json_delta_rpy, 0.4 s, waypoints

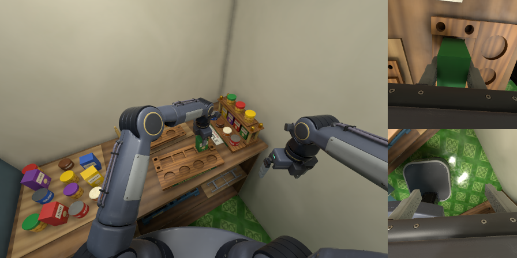R 310 -289 232, 0 0 -100, 0 -100 0, 110. L 576 -35 86, 1 0 -100, -90 -44 0, 42. Base. Head 1 46. Camera 53 0 726, 69 1 -73, 1 -100 0

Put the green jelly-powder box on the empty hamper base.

{"right": {"position": {"x": 0.0, "y": -0.2, "z": 0.0}, "rotation": {"roll": 0.0, "pitch": -0.1, "yaw": 0.0}}, "left": {"position": {"x": 0.0, "y": 0.2, "z": -6.9}, "grip": 0.30}}
